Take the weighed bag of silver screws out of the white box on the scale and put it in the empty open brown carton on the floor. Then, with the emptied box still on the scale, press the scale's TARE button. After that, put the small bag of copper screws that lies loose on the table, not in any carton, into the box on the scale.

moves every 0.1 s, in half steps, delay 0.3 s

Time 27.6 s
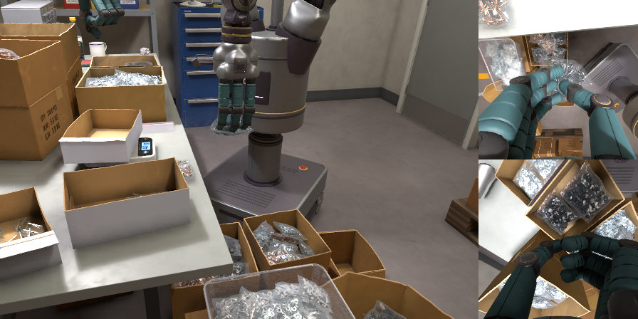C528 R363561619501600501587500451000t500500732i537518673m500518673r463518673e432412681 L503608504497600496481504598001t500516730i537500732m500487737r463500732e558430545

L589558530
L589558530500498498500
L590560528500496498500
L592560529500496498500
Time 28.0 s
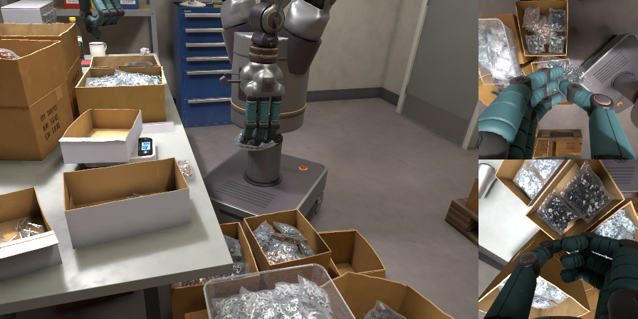C528 R363561619501600501587500451000t500500732i537518673m500518673r463518673e432412681 L522622510496600496479503598001t500516730i537500732m500487737r463500732e560433542

L592558529500496500500
L592558529
L590558527499496498500
L590560527
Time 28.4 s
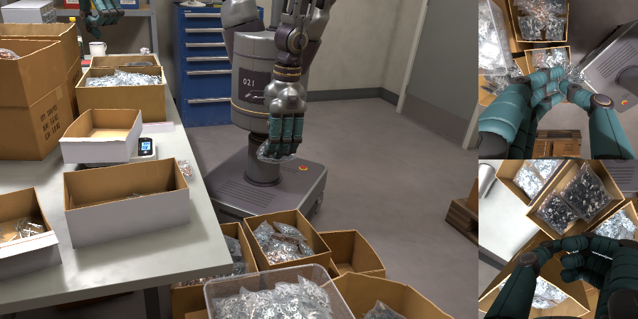C528 R363561619501600501587500451000t500500732i537518673m500518673r463518673e432412681 L541636517496600496476503597001t500516729i537500732m500487737r463500732e557440537

L590560527500498498500e458572463
L592560527500498498500e469580459
L590558527499496498500e481584458
L592558527499496498500e494588457
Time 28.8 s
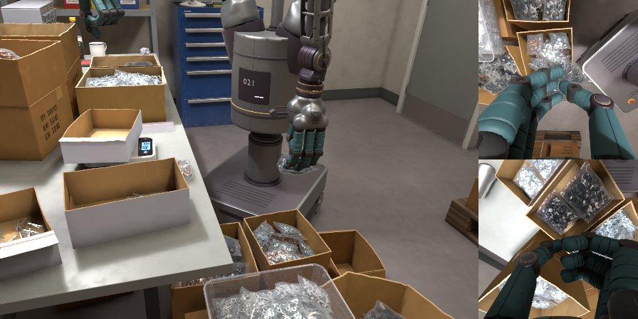C528 R363561619501600501587500451000t500500732i537518673m500518673r463518673e432412681 L560650522495600496475502597001t500516729i537500732m500487737r463500732e550453529

L590560527e509592457
L590560527500498500500e525592457
L590560527500496500500e532594461
L590560527e540594465
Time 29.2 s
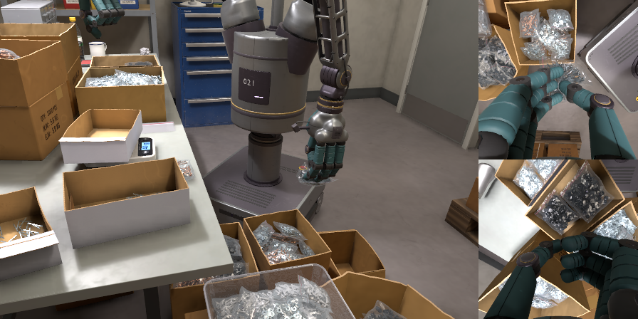C528 R363561619501600501587500451000t500500732i537518673m500518673r463518673e432412681 L579664528495600496473502596001t500516729i537500732m500487737r463500732e551471520

L590560527499496498500e545594470
L588560526i500505498
L586564526498496500500
L583568523e560594484
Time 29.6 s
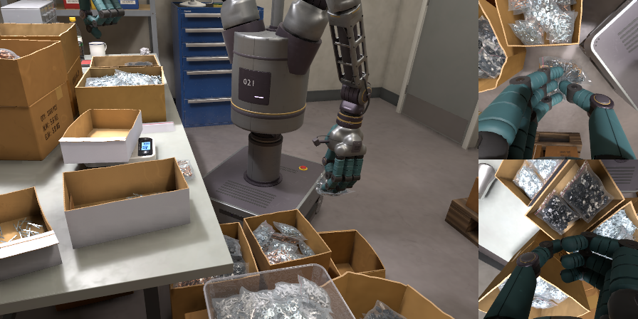C528 R363561619501600500587500451000t500500732i537518673m500518673r463518673e432412681 L598678533494600496471502596001t500516729i537500732m500487737r463500732e561491511

L577574523e552598490
Re496502499 L567580521500496498500e548600497
L561586519e545602503
L554590515498496500500e541604508
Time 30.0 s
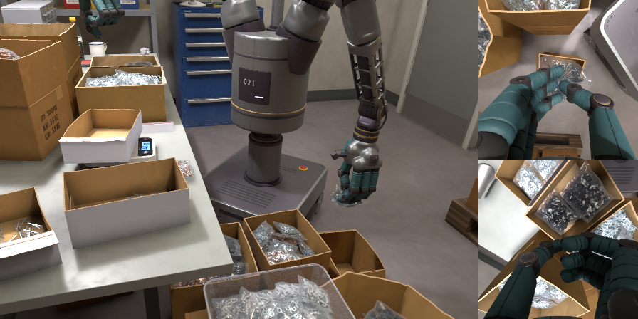C528 R363561619501600501587500451000t500500732i537518673m500518673r463518673e432411681 L615694538494600496469502595000t500516729i537500733m500487737r463500732e576512508

L548592514
L540594512499498498500
L531588510499496498500e524590520
L519570507
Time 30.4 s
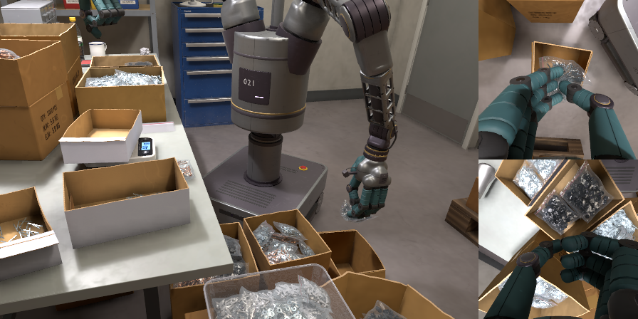C528 R364561618501600501587500451000t500500732i537518673m500518673r463518673e432412681 L627714542493600496467501594000t500516729i537500733m500487737r463500732e588533509

L510546502
L504518499
L502500500
hold
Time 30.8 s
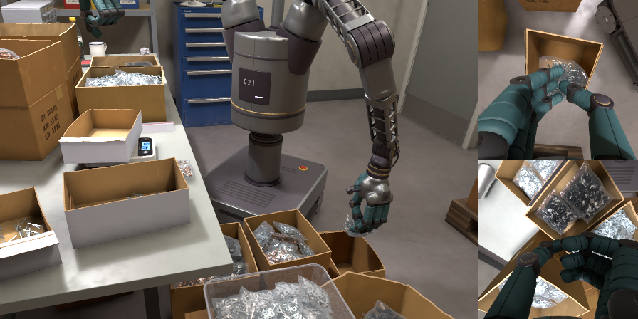C528 R364561618501600501587500451000t500500732i537518673m500518673r463518673e432412681 L632731543493600496465501594000t500516729i537500733m500488737r463501732e594548513

hold
hold
hold
L498496500
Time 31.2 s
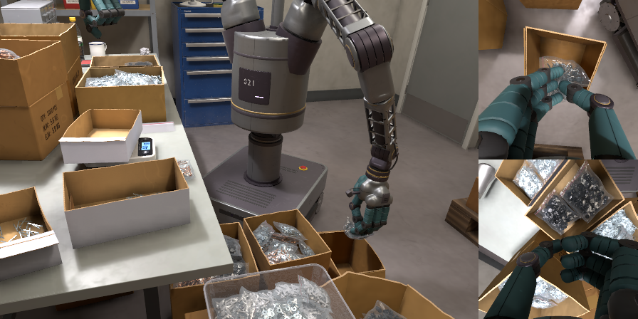C528 R364561618500600501587500451000t500500732i537518673m500518673r463518673e432412681 L633732544494600495465502594000t500516729i537500733m500488737r463501732e593549514

L496496501
hold
hold
hold
hold
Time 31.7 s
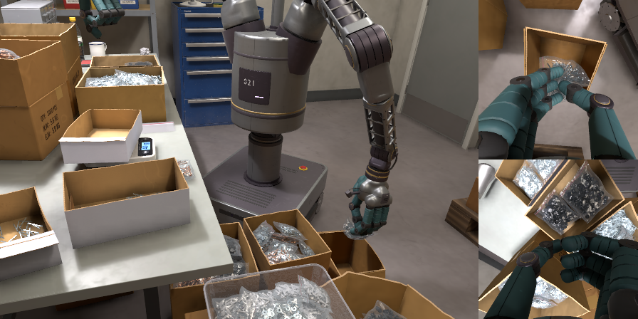C528 R364561618500600501587500451000t500500732i537518673m500518673r463518673e432412681 L632732543494600495465502594000t500515729i537500733m500488737r463501732e593549514

hold
L496518501
L490546500500498500500
L485572501e499566522
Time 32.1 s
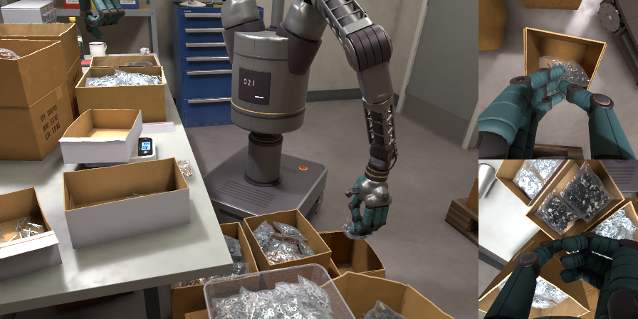C528 R364561619500600501587500451000t500500732i537518673m500518673r463518673e432412681 L632732544494600495465502594000t500515729i537500733m500487737r463501732e593549514

L485586501500498500500e497576528
L491592504498498500500e503584536
L496594501e508584541
L499594504i500506497e511584546
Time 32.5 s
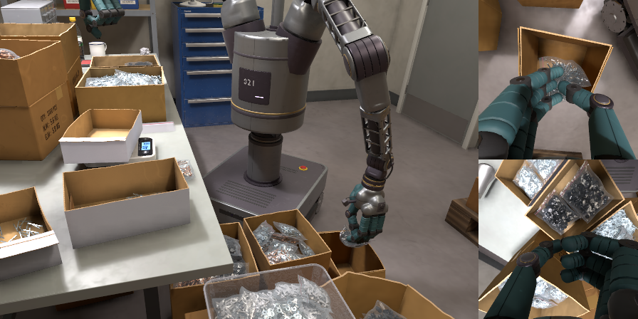C528 R363561618501600501587500451000t500500732i537518673m500518673r463518673e432412681 L630747543493600496464501593000t500513728i537500733m500485738r463500732e594561518

L498596501e512584550
L498596501e513586557
L498592500e514582561
L496582501e522572561
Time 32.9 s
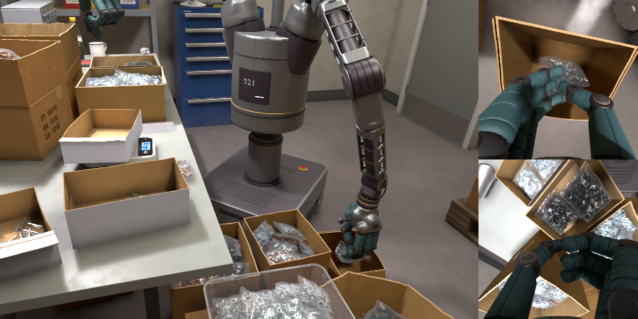C528 R364561619501600501587500451000t500500732i537518673m500518673r463518673e432412681 L629768544493600496464501593000t500513728i537500733m500486738r463500732e599579528

L496568501e535558558
L500552500e529546550
L502540499e514542543
L500536500e504540540
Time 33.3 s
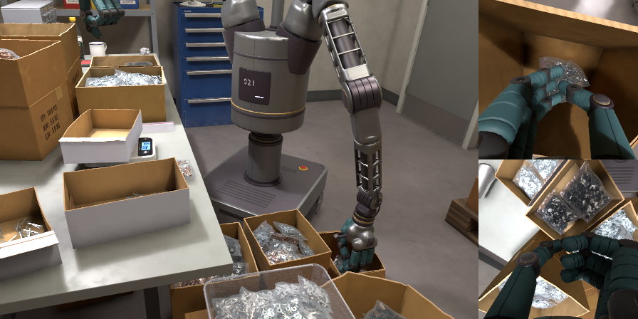C528 R364561618501600501587500451000t500500732i537518673m500518673r463518673e432412681 L629787544493600496464501593000t500513728i537500733m500486738r463500732e606594541

L499536498e500542543
L500534498e499542545
L500530498498500500500e505538545
L502518499m500521491e509524531
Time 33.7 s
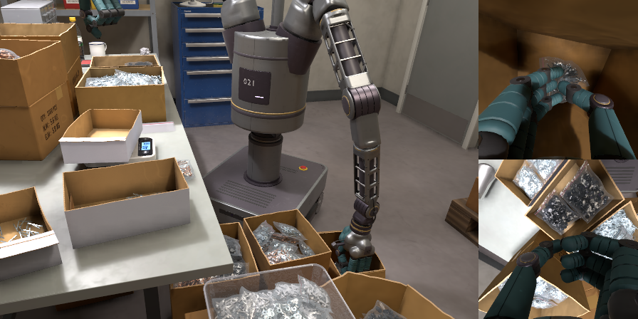C528 R363561618501600501587500451000t500500732i537518673m500518673r463518673e432412681 L629797544494600496464502593000t500513728i537500733m500485738r463500732e608602550

Lt500491497
hold
hold
hold
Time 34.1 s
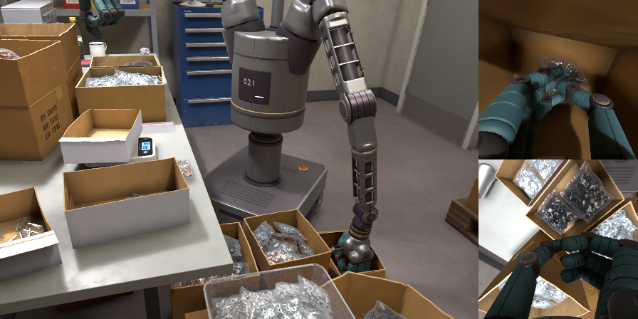C528 R363561619501600501587500451000t500500732i537518673m500518673r463518673e432412681 L629801543494600495464502593000t500510726i537500732m500484739r463501732e609607556

L500500500t500499501i500498499m500516492r500499500
Lt500520505i500476502m500492496r500476503
Lt500532507i500455503m500467498r500455503
Lt500538506i500462502m500471498r500461502
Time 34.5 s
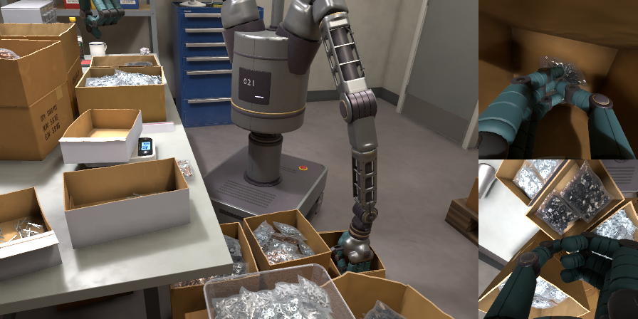C528 R363561619501600501587500451000t500500732i537518673m500518673r463518673e432412681 L629801543494600495464502593000t500508725i537500732m500483740r463500732e609607556

Lt500538503i500475500m500478498r500467500
Lt500538501i500476499m500481497r500467499
Lt500533500i500485500m500489499r500479500
Lt500525499i500491500m500493500r500493500
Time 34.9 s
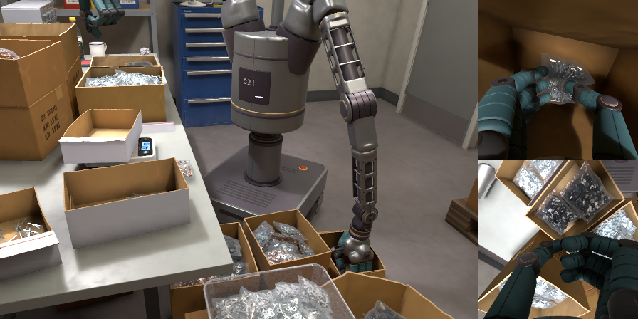C528 R363561619501600501587500451000t500500732i537518673m500518673r463518673e432412681 L630801543494600495464503593054t500540731i537459735m500457736r463460734e609607556

Li500500501r500504501
Lt500508500i500502500r500507501
Lt500502501
Lt500498502r500502500
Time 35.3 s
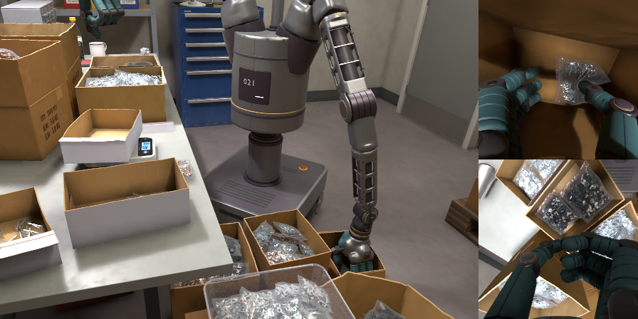C528 R363561619501600501587500451000t500500732i537518673m500518673r463518673e432412681 L629801543494600495464502593094t500569730i537446734m500447734r463443734e609607556

Lt500496502
Lt500494502
Lt500493501
Lt500492501
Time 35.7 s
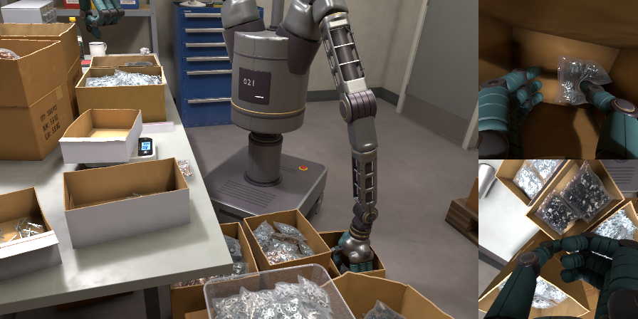C528 R363561619501600501587500451000t500500732i537518673m500518673r463518673e432412681 L629801543494600495464502593092t500567732i537447734m500447734r463447735e609607556

Lt500492500
Lt500492500
L500500498t500492499
Lt500492499
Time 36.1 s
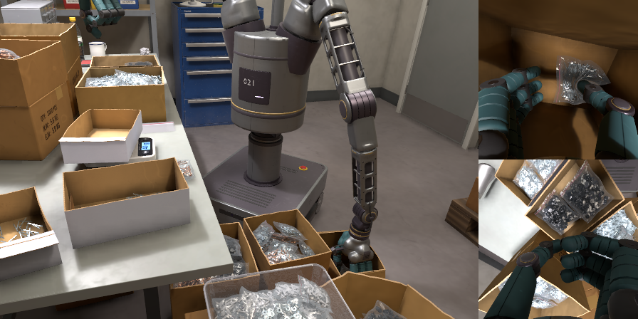C528 R363561619501600501587500451000t500500732i537518673m500518673r463518673e432412681 L629801544494600496464502593086t500561733i537447734m500447734r463447735e608607556

Lt500492499
hold
Lt500494499
hold
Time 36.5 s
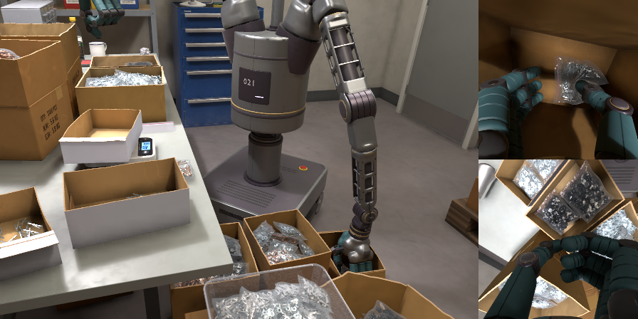C528 R363561619501600501587500451000t500500732i537518673m500518673r463518673e432412681 L629801544494600496464502593081t500557732i537447734m500447734r463447735e608607556

hold
Lt500496500
hold
R504496499 L502496499
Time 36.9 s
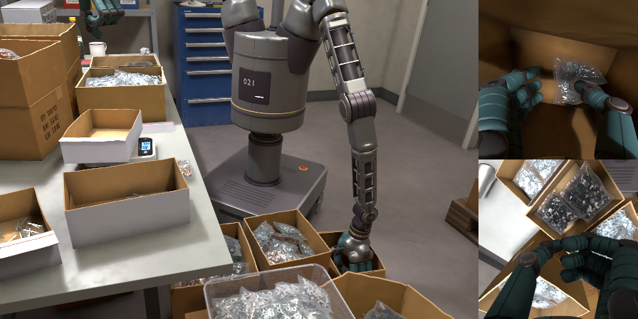C528 R363561619501600501587500451000t500500732i537518673m500518673r463518673e432412681 L629801544494600496464502593079t500554732i537447734m500447734r463447735e608607556

R515494479497504503500 L502476499t500497500
R531490456496508507500 L503454497
R548486432495512511500 L501438496t500499500
R558484417495514513500 L498430501t500501500
R561486412492516515500 L497418503t500503500
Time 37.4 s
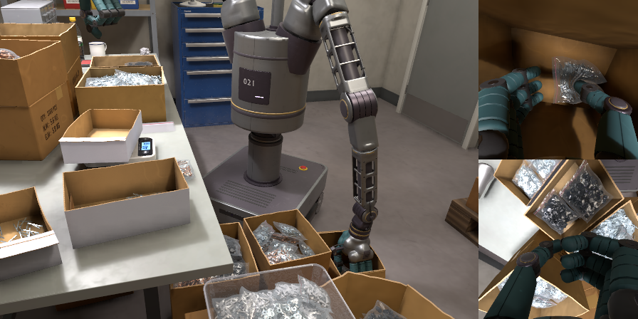C528 R365561615499600499586500449000t500500732i537518673m500518673r463518673e433411680 L629798544494600495464503593078t500553732i537447734m500447734r463447734e611602551

R561486410493516513500 L497408503
R563488411491516512500 L497398503e485416428
R563492411491516512500 L495394503e485412435
R563496411491514512500 L496392501t500501500e490410442
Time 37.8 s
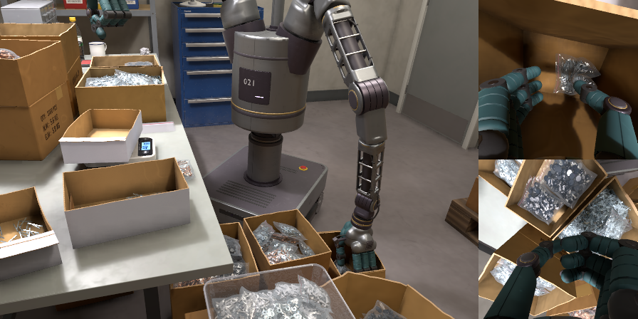C528 R377558598488599496579507440000t500500732i537518673m500518673r463518673e437409678 L630783543495600493464504593078t500553732i537447734m500447734r463447734e609587536

R561498410491514512500 L498392501e497406448
R561502410491516512500 L497394503e501408455
R563506411491516512500 L497394503e502408459
R561510410491514512500 L500396502e504410466
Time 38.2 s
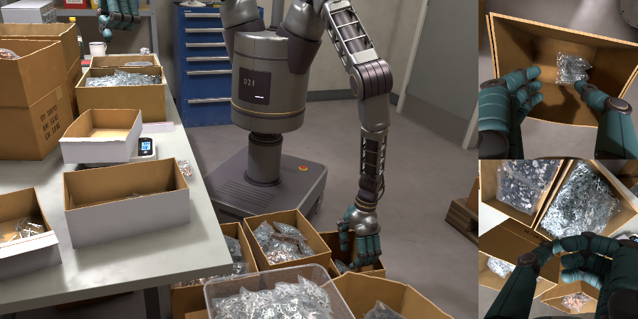C528 R390557578478597494571512430000t500500732i537518673m500518673r463518673e437409669 L630761543495600493464504593079t500555732i537447734m500447734r463447734e603568523

R561516412491514512500 L498404501
R561518412491514512500 L498422500
R560524414491514512500 L498446501
R559526414490516514500 L498470501
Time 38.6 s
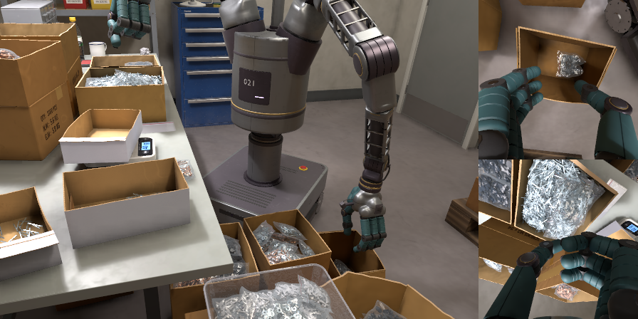C528 R402559558467594492560515421000t500500732i537518673m500518673r463518673e437412652 L630740543495600494464504593080t500555732i537447734m500447734r463447734e601550515

R558530415490516514500
R556534415490514514500
R556538417490514514500
R554542416490514514500
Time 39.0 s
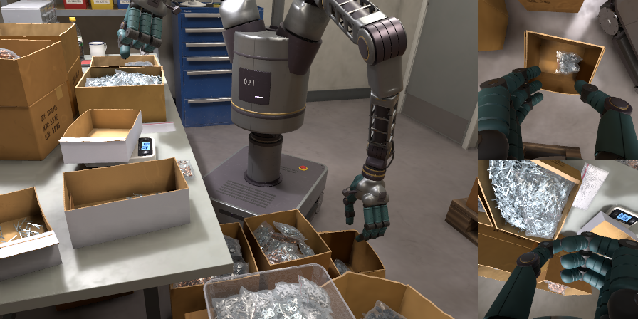C528 R415565538457590493548516414000t500500732i537518673m500518673r463518673e441418629 L629730543494600494464503593080t500555732i537447734m500447734r463447734e602543514

R553544418490514514500
R553546418490514514500
R553546420490514514500
R552546422490514514500
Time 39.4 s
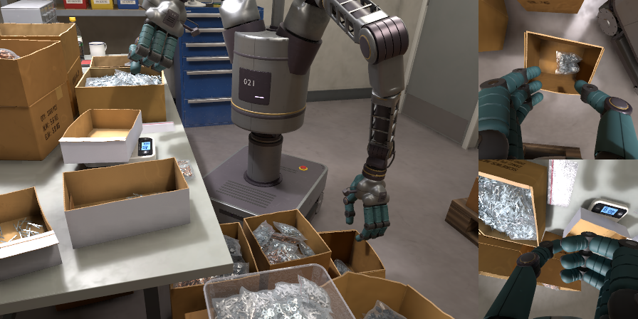C528 R427573520447584494536516408000t500500732i537518673m500518673r463518673e451428604 L629730543494600495464503593080t500555732i537447734m500447734r463447734e603543514

R547542427491512512500e560576416
R537534443491508510500e546564437
R524524463492504506500
R508510483495502503500
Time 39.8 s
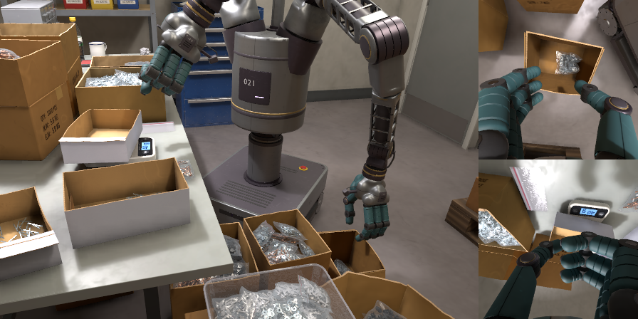C528 R438583502438578497522514404000t500500732i537518673m500518673r463518673e465444584 L629730543494600495464502593080t500555732i537447734m500447734r463447734e602543514

hold
hold
R497496503
R500498502498498500500
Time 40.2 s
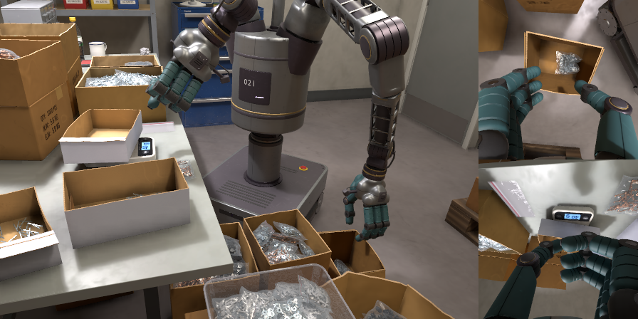C528 R443587495434575498517513402000t500500732i537518673m500518673r463518673e470450578 L629730543494600495464502593080t500555732i537447734m500447734r463447734e603543514

hold
R495508505
R488528507
R481550512
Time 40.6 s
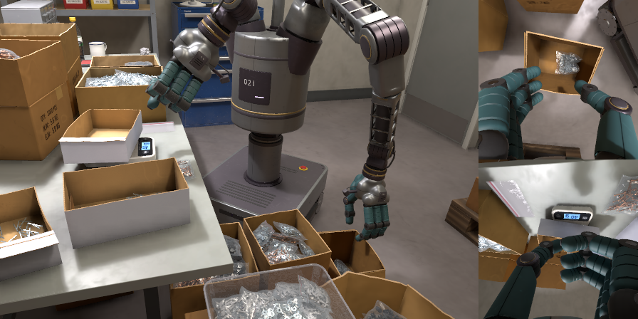C528 R443588495434575497518512402000t500500732i537518673m500518673r463518673e470449578 L629730543493600495464502593080t500555732i537447734m500447734r463447734e603543514

R477564511
R477564509
R480554505
R486542505
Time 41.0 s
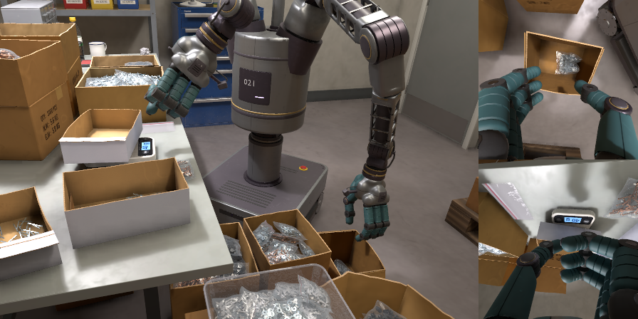C528 R440595496434575497518512402000t500500732i537518673m500518673r463518673e469454575 L629730543493600495464502593080t500555732i537447734m500447734r463447734e603543514

R489530503
R494524500
R496518499
R500514502
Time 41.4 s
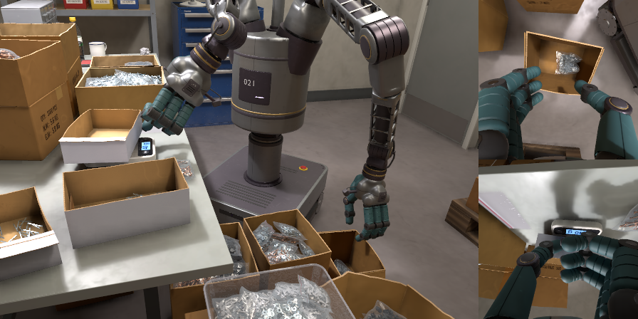C528 R436607496434575497518512402000t500500732i537518673m500518673r463518673e469460572 L629730543494600495464502593080t500555732i537447734m500447734r463447734e603543514

R499514504e494518492
R501512504
hold
hold
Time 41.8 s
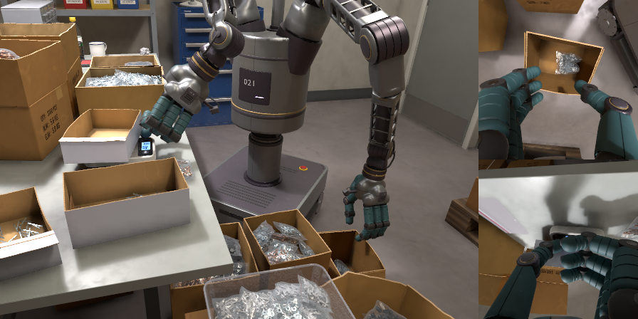C528 R435611496434575497518512402000t500500732i537518673m500518673r463518673e468463571 L629730543493600495464502593080t500555732i537447734m500447734r463447734e603543514

R503484503
R509458504
R513428505
R519412507
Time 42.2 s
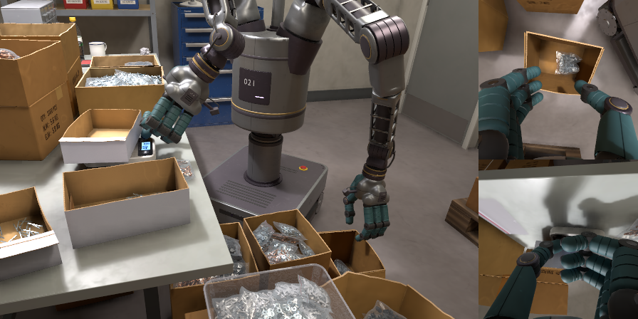C528 R435611496434575496518511402000t500501731i537518673m500518673r463518673e468462571 L629730543493600495464502593080t500555732i537447734m500447734r463447734e603543514

R523402508
R523402508
R519418507e501468521
R515442506
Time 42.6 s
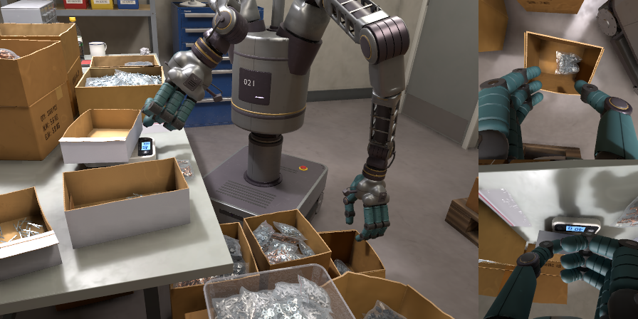C528 R439597497435575495519511402000t500500732i537518673m500518673r463518673e469451577 L629730543493600495464502593080t500555732i537447734m500447734r463447734e603543514

R505470505
R501488502
hold
hold
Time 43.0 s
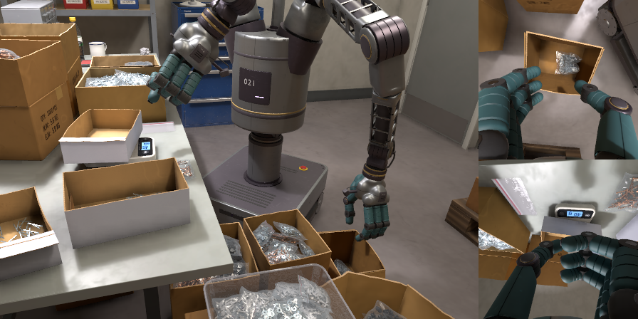C528 R443582498435576496519511402000t500500732i537518673m500518673r463518673e469444582 L629730543493600495464502593080t500555732i537447734m500447734r463447734e603543514

hold
hold
R499494504
R499492504
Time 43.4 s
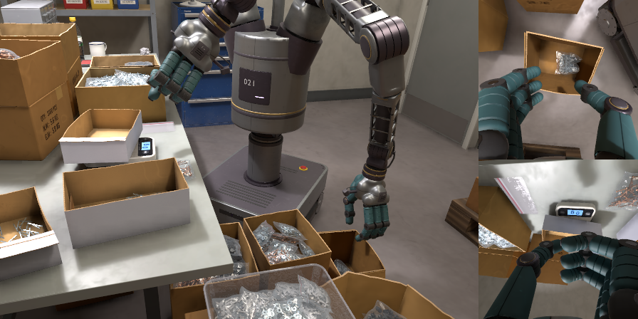C528 R443582498434575497518512402000t500500732i537518673m500518673r463518673e469444582 L629730543493600495464502593080t500555732i537447734m500447734r463447734e603543514

hold
hold
hold
Rt500497502i500500504m500500504r500500504
Rt500473509i500510527m500510527r500510527
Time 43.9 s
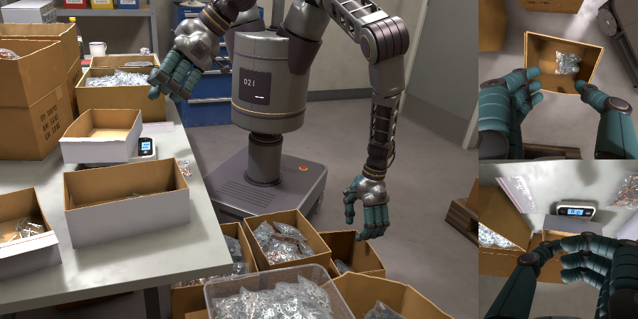C528 R443581498434575497518512402000t500500732i537518673m500518673r463518673e469444582 L629730543493600495464502593080t500555732i537447734m500447734r463447734e603543514

Rt500431512i500544556m500544555r500544556
Rt500407504i500582556m500582555r500582556
Rt500411495i500580534m500580534r500580534
Rt500441490
Rt500463489
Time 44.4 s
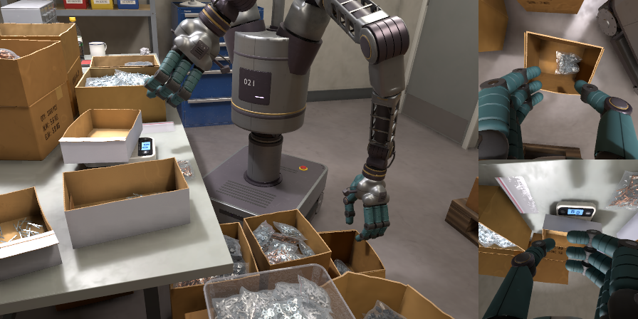C528 R443581498434575497518512402083t500447745i537558728m500558727r463558728e469444582 L629730543493600495464502593080t500555732i537447734m500447734r463447734e603543514

Rt500482493i500512498m500511498r500512498
hold
hold
hold
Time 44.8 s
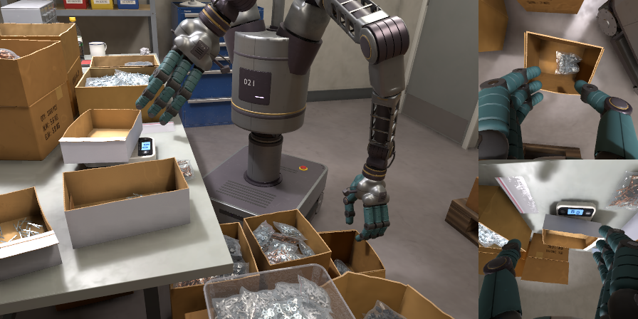C528 R443581498434575497518512402198t500385734i537610736m500610736r463610736e469444582 L629730543493600495464502593080t500555732i537447734m500447734r463447734e603543514

R501498494503492497500t500506500i500495500m500495500r500495500
R505498487506482493500t500512500i500489500m500489500r500489500
R507498479508474492500t500512500i500489500m500488500r500489500
R509498473511470490500t500509499i500489499m500489499r500489499
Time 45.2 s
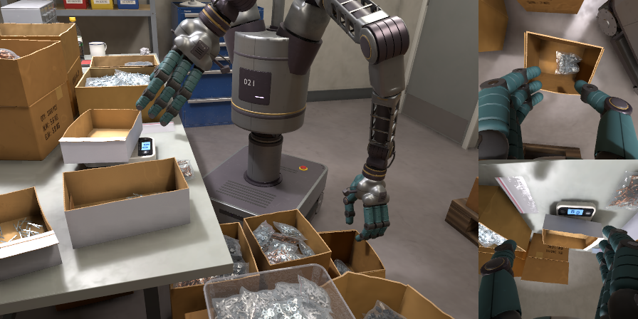C528 R443582497435576496521512403202t500381732i537615735m500615735r463615735e468444582 L629730543493600495464502593080t500555732i537447734m500447734r463447734e603543514

R512500470513468489500t500507499i500489499m500489499r500489499
R510502469512468486500t500506500i500489500m500489500r500489500
R510500469512468486500t500506500i500488500m500488500r500488500
R510500469512466486500t500508499i500487500m500487500r500487500
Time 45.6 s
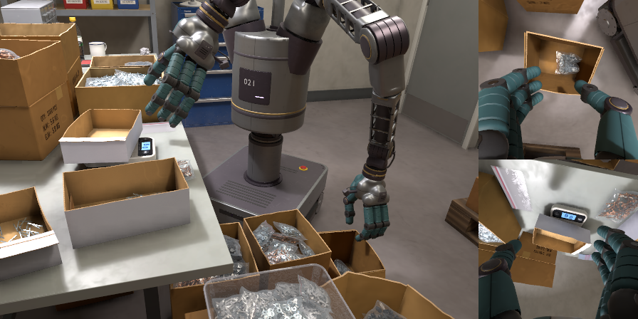C528 R446582491442581490542519411176t500395732i537600735m500599734r463599735e464444584 L629730543493600495464502593080t500555732i537447734m500447734r463447734e603543514

R510500467509466488500t500508499i500488500m500488500r500488500
R510500469509468488500t500509499i500488500m500487500r500488500
R510500469509468488500t500509500i500487500m500487500r500488500
R510500467510468486500t500510500i500488500m500487500r500488500
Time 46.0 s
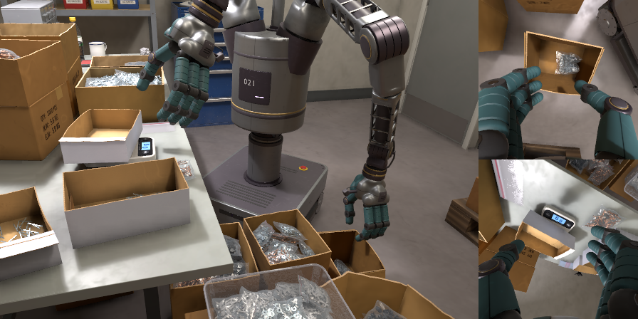C528 R448583484453587485564522427153t500403732i537585734m500584734r463585734e457446585 L629730543493600495464502593080t500555732i537447734m500447734r463447734e603543514

R508500469512468486500t500511500i500488500m500488500r500488500
R508500469512468486500t500512500i500488500m500488500r500488500e462542488
R510502467509468488500t500512500i500488500m500490500r500488500
R510502467509468488500t500512500i500495500m500495500r500495500
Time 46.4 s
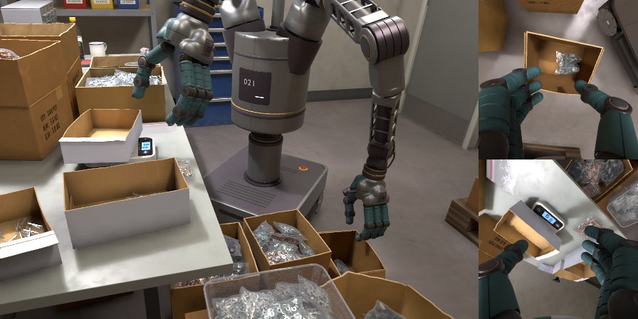C528 R451584476465592485582522447128t500413732i537570734m500569734r463571734e450451584 L629730543493600495464502593080t500555732i537447734m500447734r463447734e603543514

R510500467509466488500t500512500i500496500m500497500r500495500
R508502467509466488500t500511500i500498500m500498500
R508502467511468488500t500512500
R510502467511468488500t500504500i500496500m500496500r500497500
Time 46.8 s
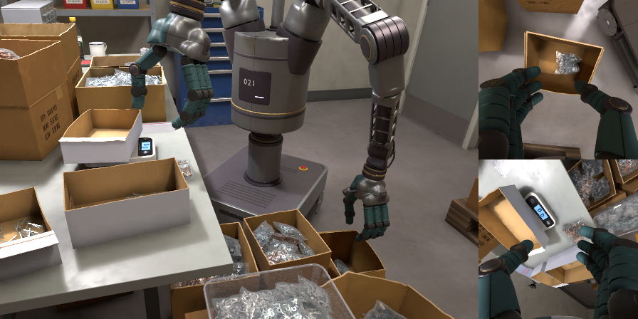C528 R454585469478597487594518471106t500427732i537561734m500561734r463561734e444459581 L629730543493600495464502593080t500555732i537447734m500447734r463447734e603543514

R511502466509468488500i500499500m500499500r500499500
R511502466509468488500t500501500
R510502467509470490500t500508500i500497500m500498500r500497500
R510504469508472492500t500502500i500501500m500501500r500501500
